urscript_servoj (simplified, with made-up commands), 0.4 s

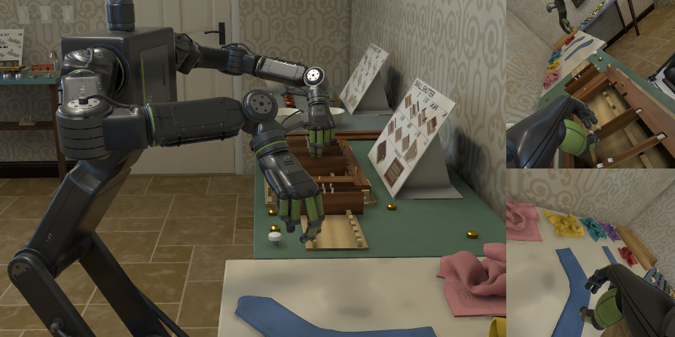R joints 74 64 -75 100 -133 82 -103, 537 -398 156, 0 0 -100, 77 -64 0, 32, tips 15 24 124, 24 70 125, 6 70 125, -10 40 67, -21 39 59. L joints 52 73 -62 91 115 -63 -69, 434 348 82, 2 -2 -100, -28 96 -2, 16, tips 15 -31 124, 24 -62 125, 6 -62 125, -10 -41 63, -22 -40 57. Torso joints 436. Base. Camera 737 -1396 588, -26 92 -30, 96 27 -2
right: servoj([1.2993, 1.1092, -1.3153, 1.7383, -2.3168, 1.4385, -1.8012])
right: rq_move(171)
right: set_thumb([0.015, 0.024, 0.124])
right: set_index([0.024, 0.070, 0.125])
right: set_middle([0.006, 0.070, 0.125])
right: set_ring([-0.010, 0.040, 0.067])
right: set_little([-0.021, 0.039, 0.059])
left: servoj([0.9034, 1.2770, -1.0762, 1.5925, 2.0045, -1.1046, -1.2048])
left: rq_move(213)
left: set_thumb([0.015, -0.031, 0.124])
left: set_index([0.024, -0.062, 0.125])
left: set_middle([0.006, -0.062, 0.125])
left: set_ring([-0.010, -0.041, 0.063])
left: set_little([-0.022, -0.040, 0.057])
set_torso([0.436])
set_base([0.000, 0.000, 0.0000])

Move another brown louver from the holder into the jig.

right: servoj([1.2993, 1.1078, -1.3155, 1.7358, -2.3168, 1.4379, -1.8021])
right: rq_move(170)
left: servoj([0.9985, 1.1869, -1.0551, 1.6758, 1.8972, -1.1490, -0.9770])
left: rq_move(212)
left: set_thumb([0.015, -0.032, 0.124])
left: set_ring([-0.010, -0.040, 0.066])
left: set_little([-0.021, -0.040, 0.059])
set_base([0.000, 0.000, -0.0003])
